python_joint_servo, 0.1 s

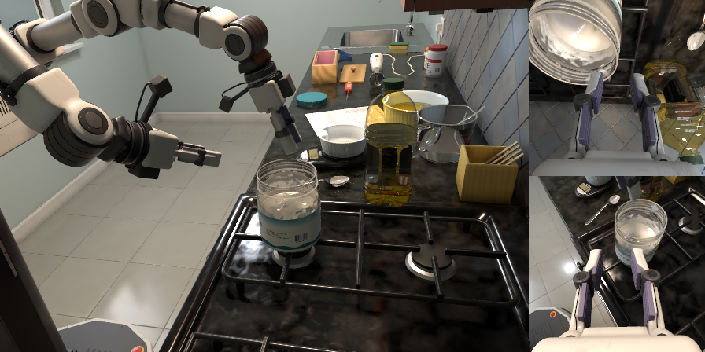R joints 132 1 97 94 -48 41, 673 -94 264, 44 75 -50, 86 -50 0, 34. L joints 111 -16 37 1 -54 16, 797 64 220, 34 -1 -94, 0 100 0, 34. Torso joints 782. Camera 945 -687 567, -24 84 -48, 97 22 -9
right.servo_j([2.311, 0.020, 1.700, 1.644, -0.844, 0.718])
right.gripper.move(0.034)
left.servo_j([1.940, -0.288, 0.637, 0.011, -0.944, 0.279])
left.gripper.move(0.034)
torso.move(0.782)

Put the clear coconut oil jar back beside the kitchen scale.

right.servo_j([2.311, 0.020, 1.699, 1.644, -0.844, 0.719])
left.servo_j([1.915, -0.290, 0.652, 0.002, -0.907, 0.286])
left.gripper.move(0.031)
